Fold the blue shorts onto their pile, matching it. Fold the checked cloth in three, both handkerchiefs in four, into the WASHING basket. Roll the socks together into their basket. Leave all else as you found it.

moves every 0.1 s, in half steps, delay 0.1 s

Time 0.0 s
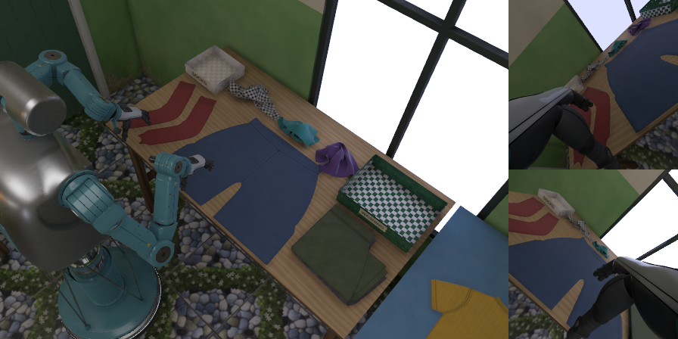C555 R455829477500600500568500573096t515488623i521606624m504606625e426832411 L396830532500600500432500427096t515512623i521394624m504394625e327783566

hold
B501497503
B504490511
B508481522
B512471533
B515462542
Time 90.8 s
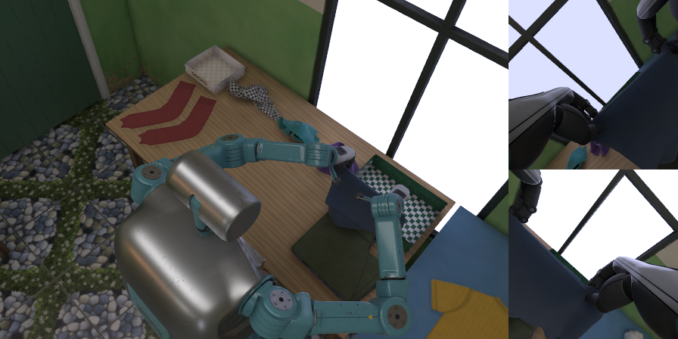C555 R615806434512599512570483569000t514544622i522557625m505557625e586784340 L580806469513599511423517438002t517459623i523442625m503442624e489784471

R520502491 L520502491
R513500494 L511502495e507488497
hold
R502500499 L500498500
hold
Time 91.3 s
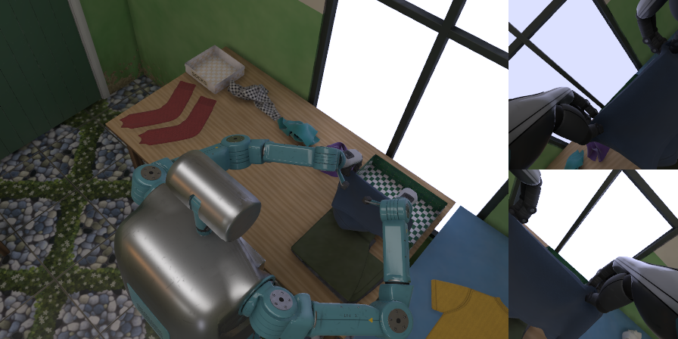C555 R618806432512599512570483569000t514544622i522557625m505557625e586784339 L584806468513599511423517438002t517459623i523442625m503442624e491782470

hold
L500500500
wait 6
R507498506501500497500 L506498508501500497500
R516498515505500496500 L515498517505500496500e500488504
R523498522507500492500e501498511 L522498525506502493500e501480506
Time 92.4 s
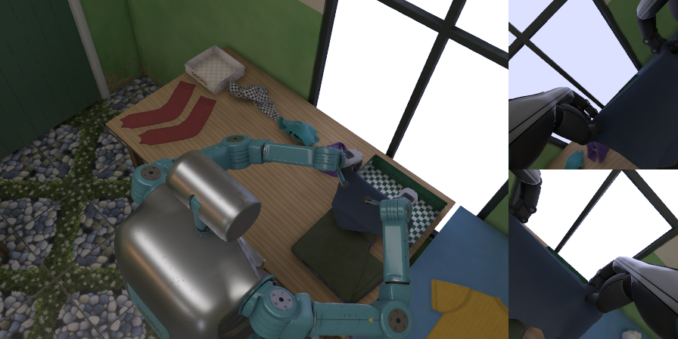C555 R619806433513598513570482569000t514544622i522557625m505557625e586784340 L585806468514598511423518438002t517459623i523442625m503442624e491781470

R527498525507500492500 L526498528507502490500e502486504
R527496525509500491500 L526496528508502488500e503494501
R526498523510500489500 L524500524509502487500
R523500520512500488500 L521500521509502487500
R518500516510500489500 L516500517510502489500
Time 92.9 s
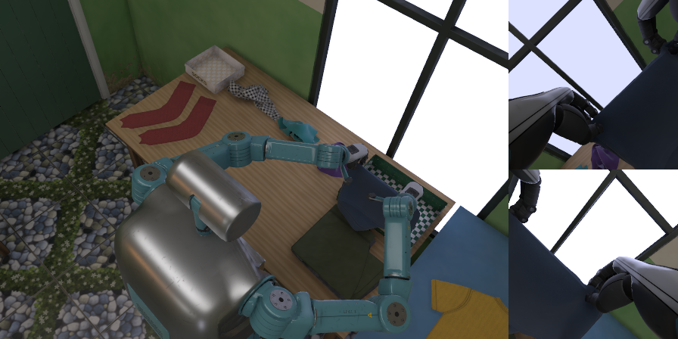C555 R627806440521596521568471567000t514544622i522557625m505557625e585785344 L592806475523596518425530441002t517459623i523442625m503442624e491779470

R511500510510500489500 L510500513510502489500
R507502506511500491500 L506502508508502490500i497525488
R502506499508500494500 L500506500505502491500
R496512495505500496500 L496514495504500494500
R491524491 L492524493t504468482m501513494
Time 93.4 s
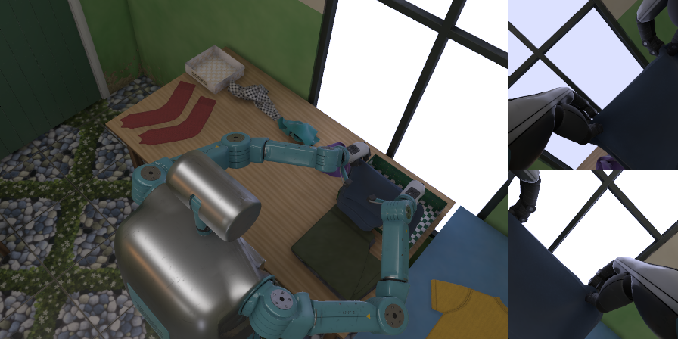C555 R629807442528592528565460565000t514544622i522557625m505557625e584788342 L594807477532592524427540445002t516458622i521441626m503442625e490782471

R491530489 L490532492i499527487
R489528485 L486530489t504468482m502513494
R488524484 L485524487
R484518483502500499500 L484518483
R483518482 L481518482502498499500t504467481
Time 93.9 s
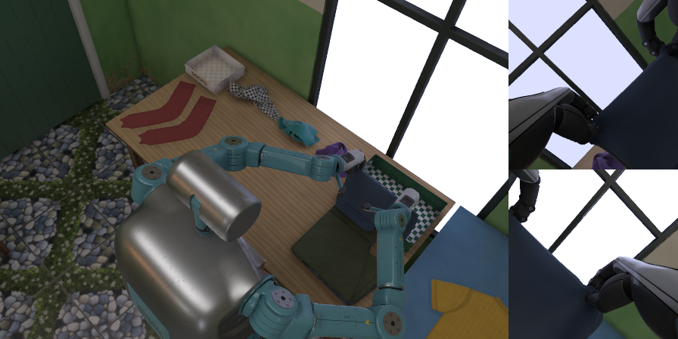C555 R626814439529591529565459564000t514544622i522557625m505557625e583792337 L591814474533591525427541445002t517458623i521441626m505442625e487788472

R482518480 L480518481
R480518481 L480518481m500513494
R482518480501500497500 L481518482499498498500e489512505
R482518480 L481518482
R483520482 L481520482
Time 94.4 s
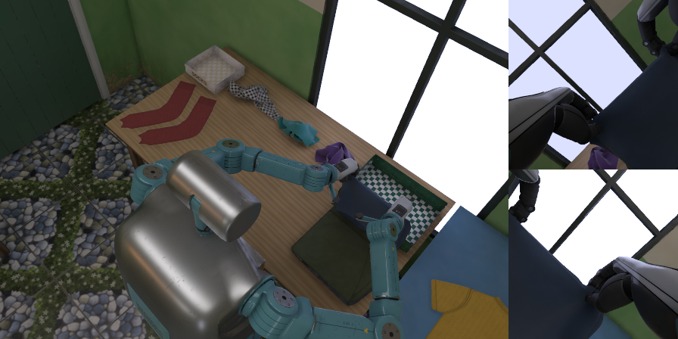C555 R621819434530591530564458564000t514544622i522557625m505557625e581795330 L586818469534591526429542444002t517458623i521441626m504443625e484792473

R484520483 L482522484502498499500
R484520483 L484520485
R485520483502500499500e496502478 L484520483
R485518483 L484518485
R484518485 L485518487500498500500
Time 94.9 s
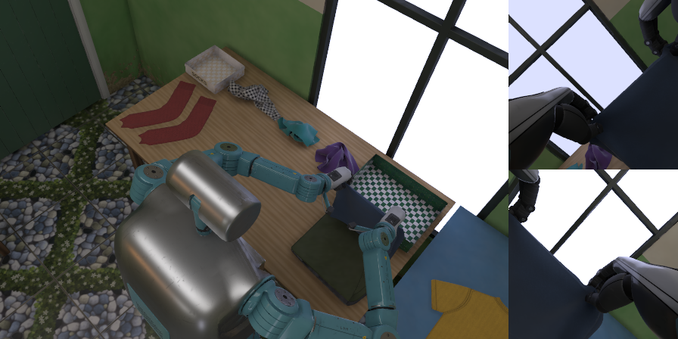C555 R616824429531590531564457563000t514544622i522557625m505557625e580797325 L582824465534590527429543444002t517458623i521441626m504443625e482796472

R489514490 L489516490
R492512493 L492510493
L496506495502500499500
L497502499
hold
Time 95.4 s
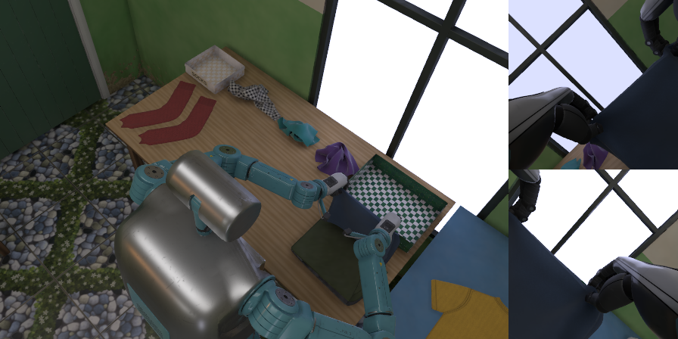C555 R614827427531590531564457563000t514544622i522557625m505557625e579797323 L579827463534590528430544444002t517458623i521441626m504443625e481798472

hold
hold
hold
hold
hold
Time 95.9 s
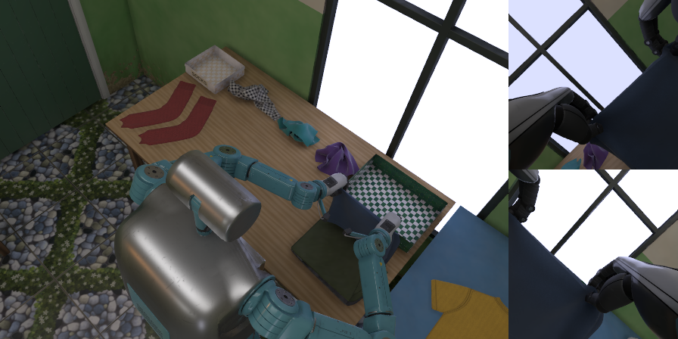C555 R614827427531590531564457563000t514544622i522557625m505557625e579797323 L579827463534590528430544444002t517458623i521441626m504443625e481798472

hold
hold
hold
hold
R495502494 L496502495
R491506489 L490506492
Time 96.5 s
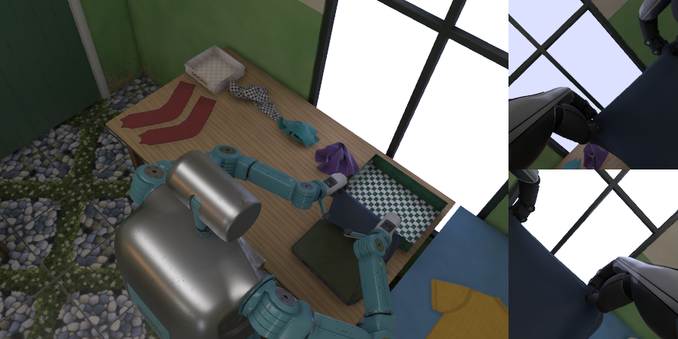C555 R614827427531590531564457563000t514544622i522557625m505557625e579797323 L579827463534590528430544444002t517458623i521441626m504443625e481798472

R486510484 L484510485
R483514482 L481514482e492506502
R481516478 L480516481
R478518477 L477518480
R478520477 L477520478
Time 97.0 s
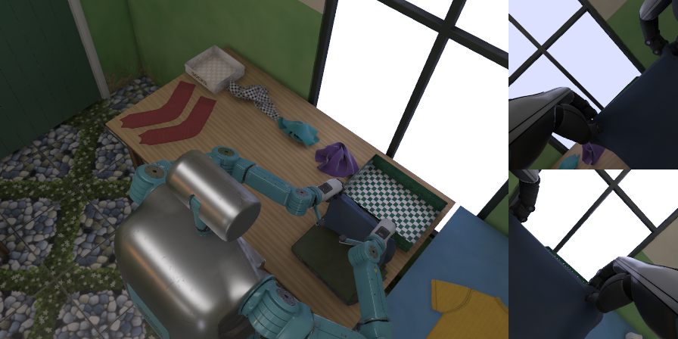C555 R610830422531590531564457563000t514544622i522557625m505557625e577798319 L575830458534590528430544444002t517458623i521441626m504443625e479800472

R479522479 L479520479
R479522479 L479522479
R481522478 L479524479
R479522479 L480522481
R480524481 L480524481
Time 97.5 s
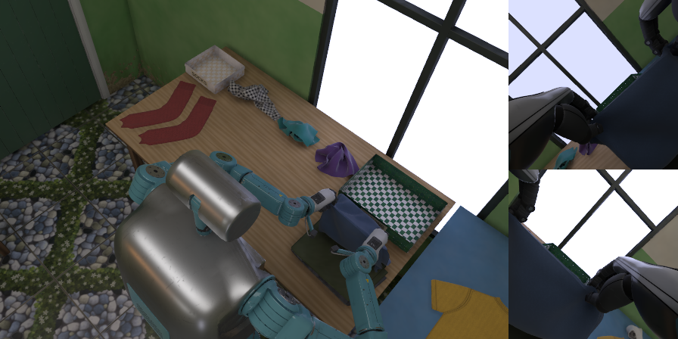C555 R604837416531590531564457563000t514544622i522557625m505557625e574800312 L569837452534590528430544444002t517458623i521441626m504443625e476806470

R480524481 L481524482e492512497
R482526480 L480526481e492510497
R482526480 L481524482e491512495
R483524482 L481524482e490516493
R483526482 L481526482e492516493
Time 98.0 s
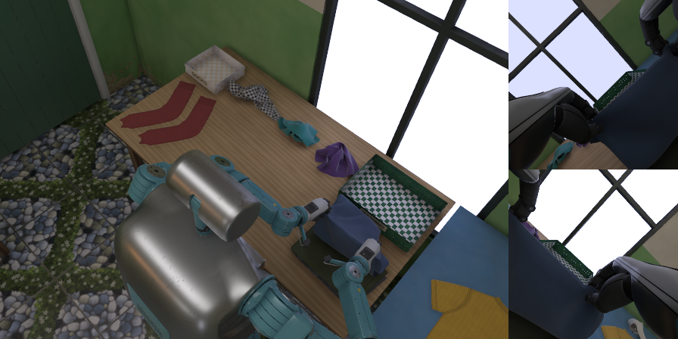C555 R598844411531590531564456563000t514544622i522557625m505557625e571801308 L564843447534590528430544444002t517458623i521441626m504443625e474810468

R483528482 L481526482
R483528482 L483526482
R483526482 L484528483
R485524483 L484526485
R486524484 L484524485
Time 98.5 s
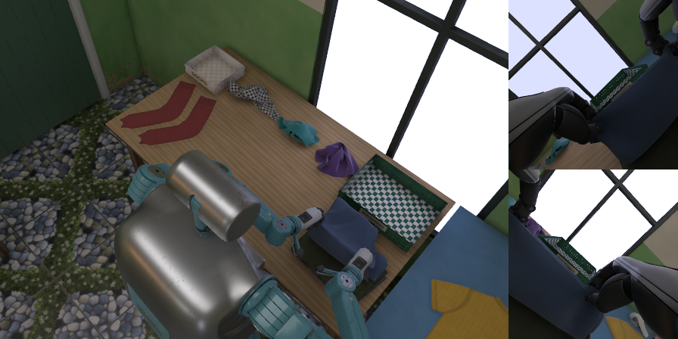C555 R594850407531590531564457563000t514544622i522557625m505557625e569802305 L560850443534590528430544444002t517458623i521441626m504443625e472813466

R490520487e497500493 L488520488
R491514491e497498495 L492514493
R496508495e498500496 L496508495
Re499500498 L497502499
hold
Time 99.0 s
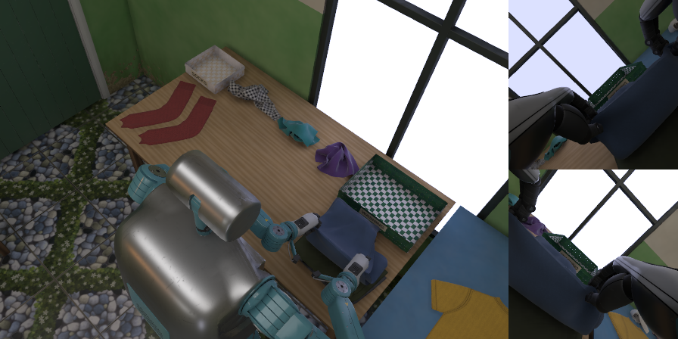C555 R592854404531590531564457563000t514544622i522557625m505557625e567803303 L557854440534590528430544444002t517458623i521441626m504443625e471816465

hold
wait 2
R497500495 L497500497
R494502492 L493502494498500501500
R488504488 L488504488
R484504485498500501500 L485506487499502503500
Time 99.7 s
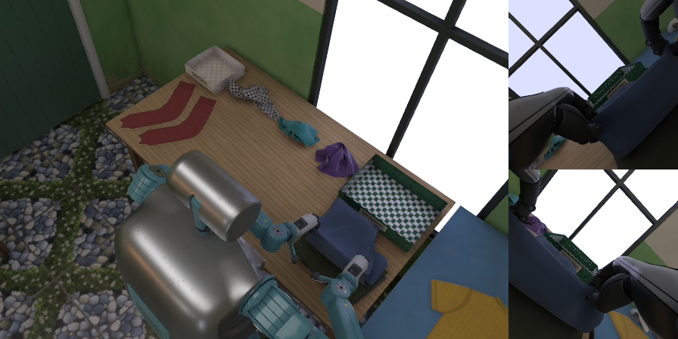C555 R591855403531590531564457563000t514544622i522557625m505557625e567803302 L556854439534590527430543444002t517458623i521441626m504443625e470816464

R484506483497500503500 L484508483497502503500
R483508482 L481508482497502503500e497502499
R483506482499500503500 L481506482
R482506480496500502500 L481506482499502503500
R483508482496500502500 L481508482497502503500
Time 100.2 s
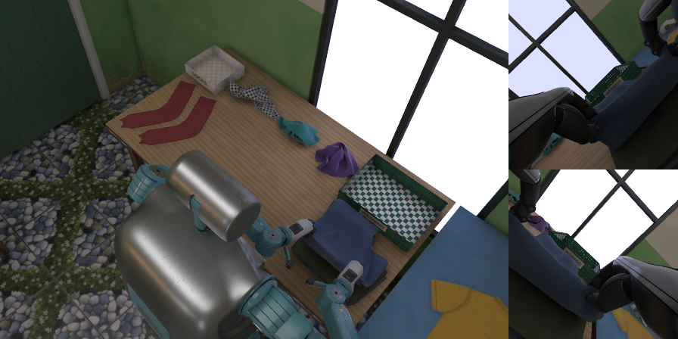C555 R586856398529591529565460564000t514544622i522557625m505557625e565801299 L551856434532591525427541444002t517458623i521441626m504443625e469818464

R483508482497500503500 L483508482
R483506482 L484506483499500503500
R485506483498500501500 L484506483497502503500
R487506486498500501500 L487504486
R491502491 L490504492
